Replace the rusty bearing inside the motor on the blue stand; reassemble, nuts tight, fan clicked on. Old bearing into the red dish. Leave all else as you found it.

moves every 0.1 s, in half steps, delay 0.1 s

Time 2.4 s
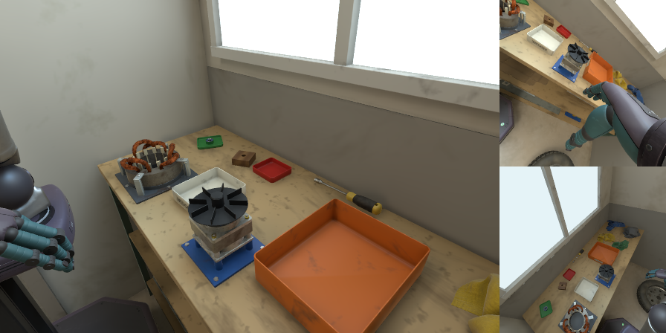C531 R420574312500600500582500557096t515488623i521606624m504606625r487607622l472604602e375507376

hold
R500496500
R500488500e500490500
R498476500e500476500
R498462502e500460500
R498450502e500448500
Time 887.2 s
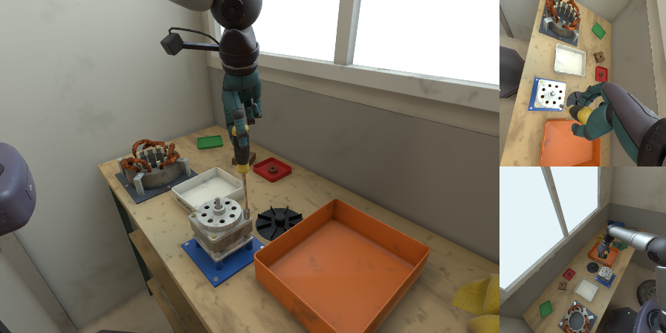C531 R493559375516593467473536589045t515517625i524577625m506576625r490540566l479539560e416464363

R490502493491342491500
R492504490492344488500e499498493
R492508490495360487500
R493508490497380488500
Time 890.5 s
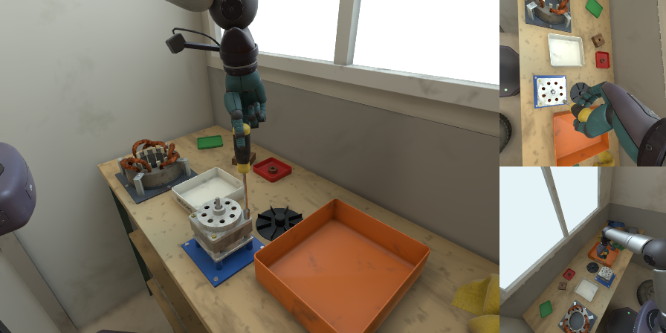C531 R494560375500588453510546588030t515526624i524571625m506570625r490541556l478542551e415464368

R510500492496662498500
R509500491496662498500
R506498487497662501500
R504498486497662501500
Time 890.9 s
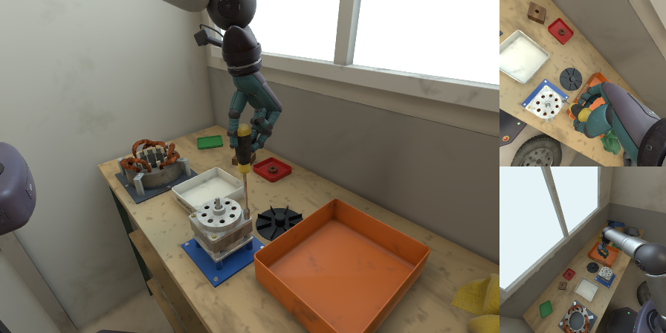C531 R494560375466588468573546551030t515526624i524571625m506570625r490543556l478542551e413465376

R502498486499664502500
R500500485497664501500e499532570
R496500485499664502500e501536571
R493500486499662502500
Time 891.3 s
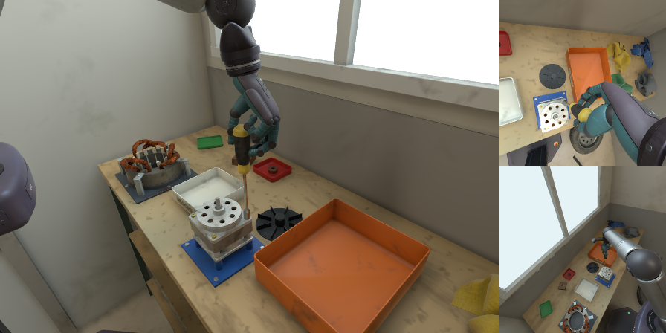C531 R494560374453588505586547479030t515526624i524571625m506570625r490543556l478542551e412468385

R490498489499662502500
R489498491499662502500
R486498492501662503500
R485498493502664501500e507542547
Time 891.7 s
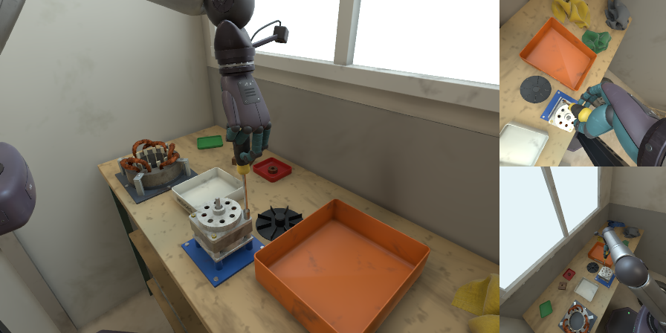C531 R494560374473588538542546422030t515526624i524571625m506570625r490543556l478542551e412473394

R484498497502664501500
R485498500502664501500
R485500504502662501500
R487500505502660501500
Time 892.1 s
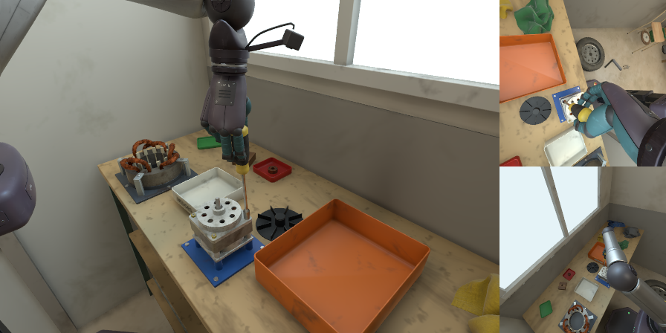C531 R493560374511588546469547417030t515526624i524571625m506570625r490543556l478542551e412479402

R489498506502644501500e508530526
R491498505503622499500e508526521
R494498504503586499500
Rt501513496i499491498
